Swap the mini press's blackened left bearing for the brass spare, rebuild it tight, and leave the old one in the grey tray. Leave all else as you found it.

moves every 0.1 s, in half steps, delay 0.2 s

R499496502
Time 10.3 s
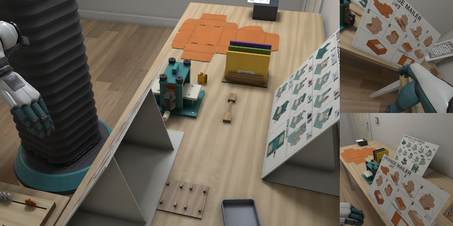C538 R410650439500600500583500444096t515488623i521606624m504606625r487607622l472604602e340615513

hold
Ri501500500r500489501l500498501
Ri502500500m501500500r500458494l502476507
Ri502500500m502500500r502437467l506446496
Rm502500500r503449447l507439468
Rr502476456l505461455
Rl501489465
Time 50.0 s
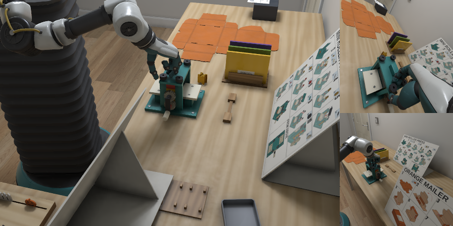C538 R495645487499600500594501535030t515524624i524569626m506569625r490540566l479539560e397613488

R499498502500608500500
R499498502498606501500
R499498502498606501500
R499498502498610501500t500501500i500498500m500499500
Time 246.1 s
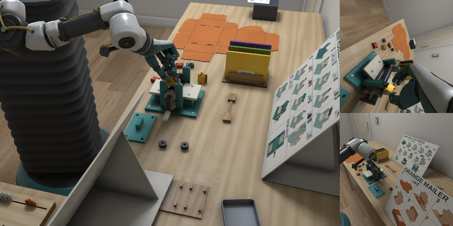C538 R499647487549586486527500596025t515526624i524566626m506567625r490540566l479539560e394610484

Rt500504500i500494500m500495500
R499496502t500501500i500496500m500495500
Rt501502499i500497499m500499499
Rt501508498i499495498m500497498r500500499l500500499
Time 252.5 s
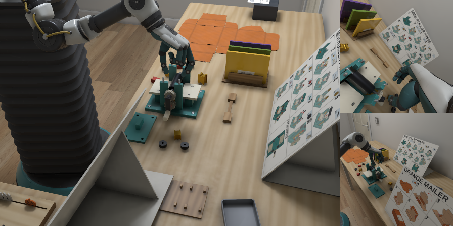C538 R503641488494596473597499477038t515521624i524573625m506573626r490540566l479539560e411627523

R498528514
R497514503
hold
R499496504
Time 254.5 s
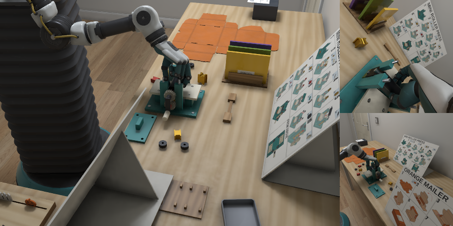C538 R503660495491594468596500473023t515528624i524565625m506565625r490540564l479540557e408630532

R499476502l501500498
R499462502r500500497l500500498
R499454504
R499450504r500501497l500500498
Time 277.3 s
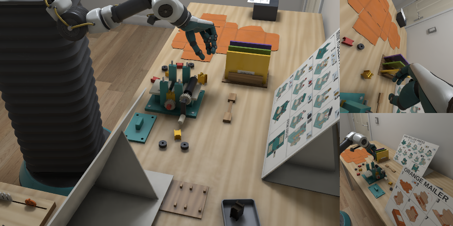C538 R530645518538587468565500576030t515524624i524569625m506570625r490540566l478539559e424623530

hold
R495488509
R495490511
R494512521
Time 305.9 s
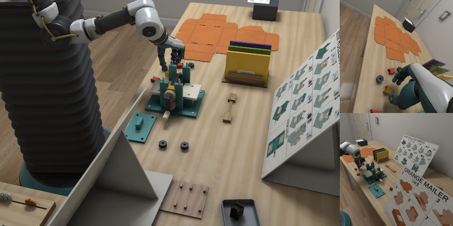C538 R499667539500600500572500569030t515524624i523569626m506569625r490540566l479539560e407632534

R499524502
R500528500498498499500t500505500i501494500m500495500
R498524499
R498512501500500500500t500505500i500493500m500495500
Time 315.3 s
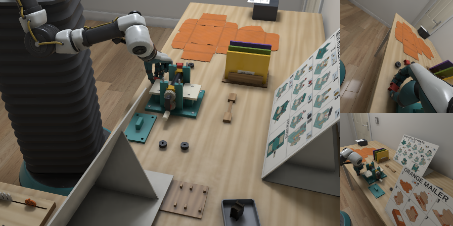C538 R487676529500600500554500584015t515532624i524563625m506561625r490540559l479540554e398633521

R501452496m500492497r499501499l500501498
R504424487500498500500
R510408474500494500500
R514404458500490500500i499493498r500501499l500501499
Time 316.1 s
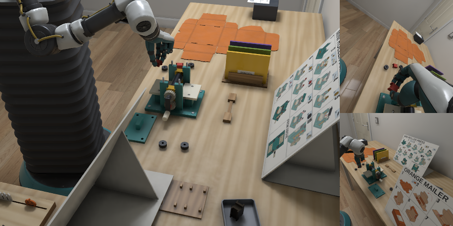C538 R490649518501600499547500588014t515532624i524562625m506561626r490542556l478542551e407622503

R532474405499480502500
R533486401499480502500
R528498412500482500500
R518514437500486500500
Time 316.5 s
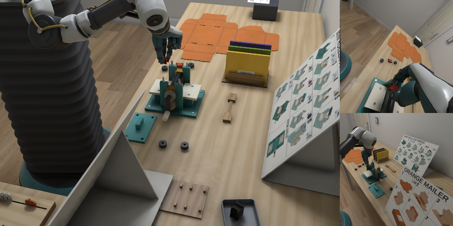C538 R497641498500600499535501594014t515532624i524562625m506561626r490542556l478542551e420609495

R511528464498492499500
R503532488
R498524501
R495510503
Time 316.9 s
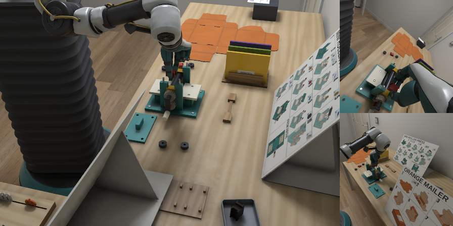C538 R501644486500600500527500596014t515532624i524562625m506561626r490542556l478542551e427603496

hold
hold
hold
R497500503501494498500t500514496r500501500
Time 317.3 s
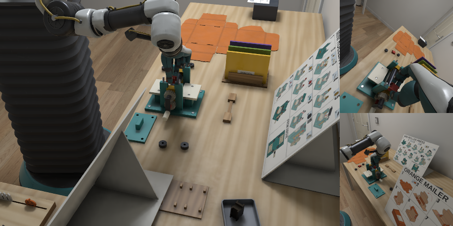C538 R501648486500600499527501596014t515532624i524562625m506561626r490542556l478542551e427604497

R497504503503490497500
R497510503503492497500
R497514503
R497516503
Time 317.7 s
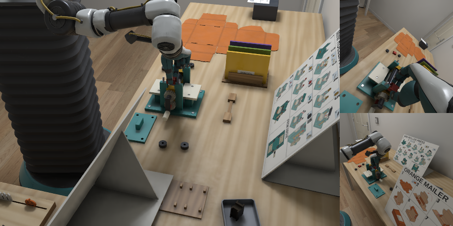C538 R501649486502600501522499598014t515532624i524562625m506561626r490543556l478542551e428603497

R498516501
R498508501
hold
hold
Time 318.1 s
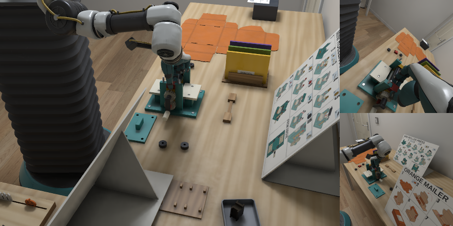C538 R501653486502600501521498598015t515532624i524562625m506561626r490543556l478542551e428604498

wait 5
Rt501507498i499497499m500496498
Rt500499500i500499500m500499500
Rt500498500i500502500m500502500
Rt500496500i500504500m500504500
Rt500494500i500507500m500508500r500499502l500499501
Ri500505500m500507500r500499504l501497503
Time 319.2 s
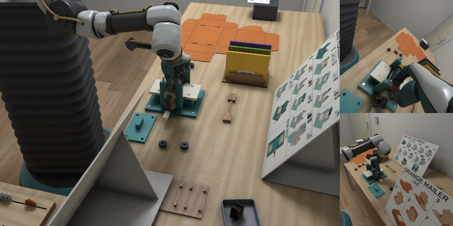C538 R501653486502600501522499598018t515530624i524563625m506562626r490543556l478542551e428604498

R497494503t500497500m500504500l500498504
Rr500499506l501499506
Rl501499505
Rr500499505
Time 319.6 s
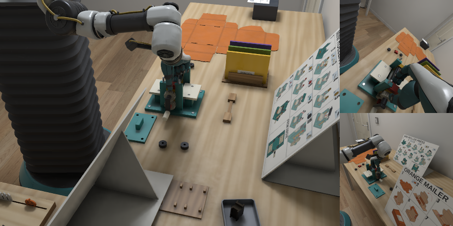C538 R501653486502600501522499598030t515525624i524569625m506569626r490542560l478540554e428604498

R498494501r500500502l500500502
Rr500500502
R497486503l500500501
R497472503
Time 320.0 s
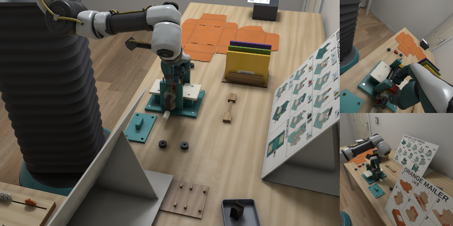C538 R501653486502600501522499598030t515524624i524569625m506569626r490541565l479539559e428604498

R497454503
R498438508
R501442525500498500500
R504466551499496502500
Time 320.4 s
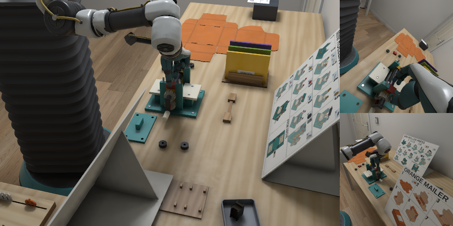C538 R500646486502600501522499598030t515524624i524569625m506569626r490541566l479539559e427603496

R508486581499494502500
R510494607499492502500
R512500618500492500500
R513506620500492500500
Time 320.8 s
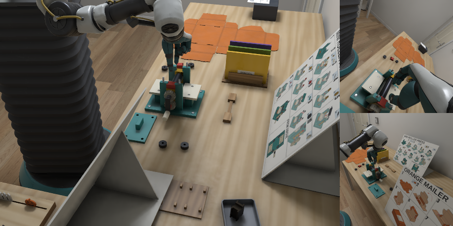C538 R502640499501600500518499598030t515524624i524569625m506569626r490541566l479539559e428608503

R510522615500492500500
R510544607500494500500
R510562601500494500500
R510568595500492500500
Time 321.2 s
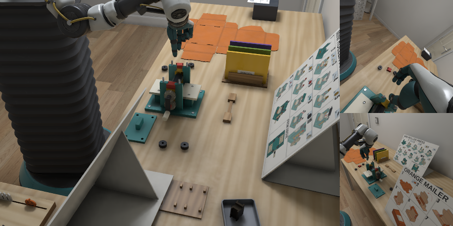C538 R505644524501600500512499599030t515524624i524569625m506569626r490541566l479539559e431615520

R508570594500494500500
R507568592498494499500
R507556577498494499500
R505536554
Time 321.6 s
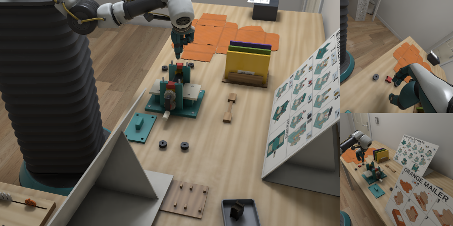C538 R508660545500600500508500600030t515524624i524569625m506569626r490541566l479539559e432617537

R502520530
R499506512
hold
hold
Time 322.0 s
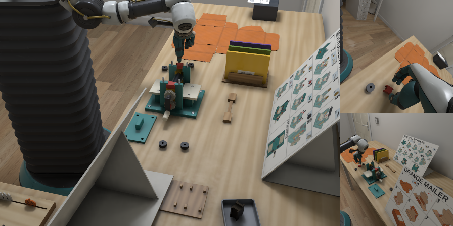C538 R509668554500600500505500600030t515524624i524569625m506569626r490541566l479539559e433617542

R499506502
R501518502
R501528502
R499532502t500505500i500495500m500494500
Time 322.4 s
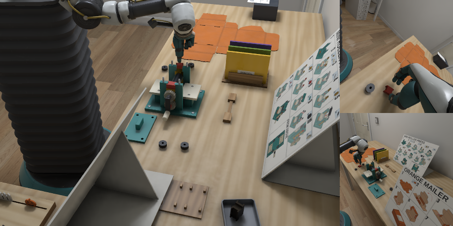C538 R509669554500600500506500600030t515524624i524569625m506569626r490541566l479539559e433617542

R498524501
R498514501t500505500i500495500m500494500
Rt500505500i500495500m500494500
Ri500495500m500494500
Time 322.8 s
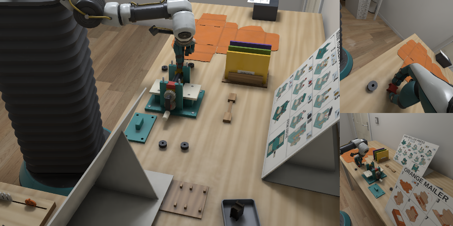C538 R509675555500600500506500600021t515528624i524565625m506564626r490541566l479539559e434616542

R499498502t500499500i500495500m500499499
Rt501504498i500499499m500498498
R498498501t501511497i499498499m500496498r500500498l500501498
Rt502517495i499496498m499493497r500500497l501500497
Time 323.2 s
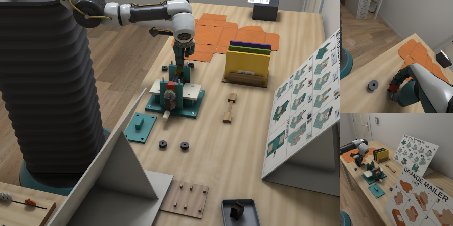C538 R509676555500600500506500600017t515529625i524560626m506561626r490541566l479539559e434616542

R498494501i499494498l501500497
R498482501t501514496i499493498r500500497l501501497
R499466498r500500497l501500498
R498444477500502500500l500500498
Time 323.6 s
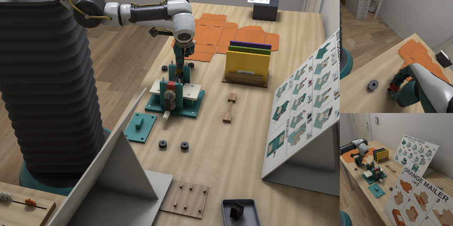C538 R509675554500600500506500600015t515532624i524562625m506561625r490541563l479539556e434616542

R497428453500506500500r500500497l500500498
R496424434500510500500
R496426422500512500500r500501497l500501498
R495426417500512500500
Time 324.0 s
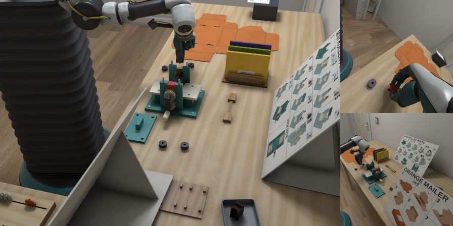C538 R509663547501600500509500600015t515532624i523561625m506561625r490540560l479540554e432617536

R497426418499512502500
R496428420499512502500r499501498l500501499
R496432422500512500500
R496452428500512500500
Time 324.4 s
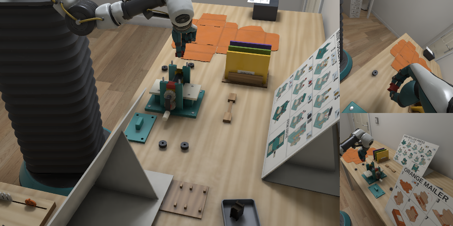C538 R508650531500600500517500599015t515532624i523561625m506561625r490541558l479540552e432615525

R497474439500510500500
R497502453500506500500
R498522472500504500500
R497532489
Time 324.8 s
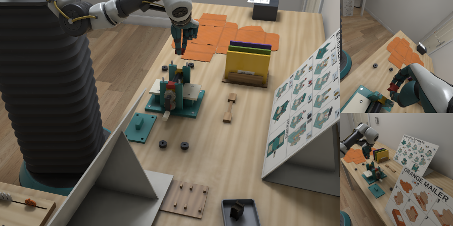C538 R508640514500600500526500597015t515532624i523561625m506561625r490542556l478541551e431610511

R497530497
R498518501
hold
hold
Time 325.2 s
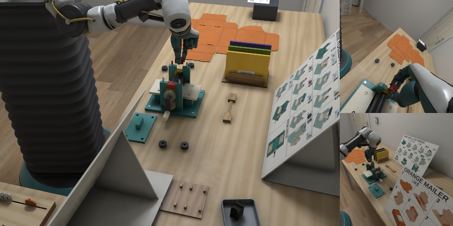C538 R508646511500600500527500596015t515532624i523561625m506561625r490542556l478541551e430611511

hold
R497502503502496501500t500513496m500493498r500501499
R496508505504494501500
R497512503
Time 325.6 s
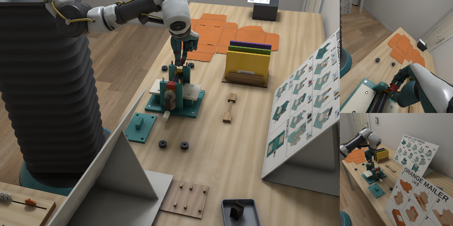C538 R508648511500600500526500597015t515532624i523561625m506561625r490542556l478541551e431611511

R498514501500498500500
R498516501
R497516503
R497508503
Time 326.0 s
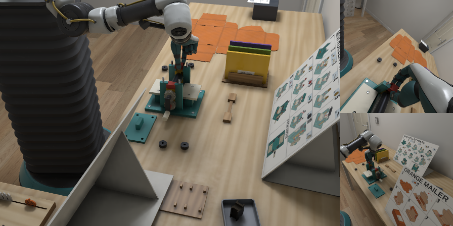C538 R508651511500600501524499597015t514532624i523561625m506561626r490543556l478541551e431611511

hold
hold
Rt500507499i500497499m500496499
Rt501500500i500499500m500499500
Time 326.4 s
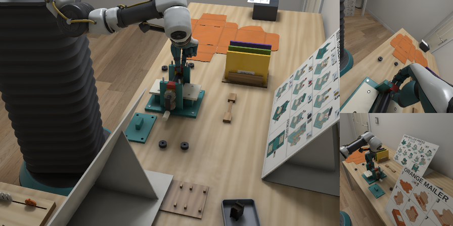C538 R508653511500600501524499597015t514532624i523561625m506561626r490543556l478541551e431611512

Rt500498500i500502500m500502500
Rt500496500i500505500m500504500
Rt500494500i500507500m500509500r500499502l500499502
Rm500507499r500497503l500499504
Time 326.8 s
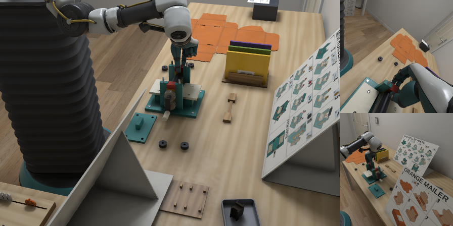C538 R508653511500600501524499597019t514529624i524563625m506563626r490543556l478541551e431611512

Rt501498500m500504499r500498506l500499503
Rr500499504l501499505
Rl501499504
R498494501r500500502l501499504
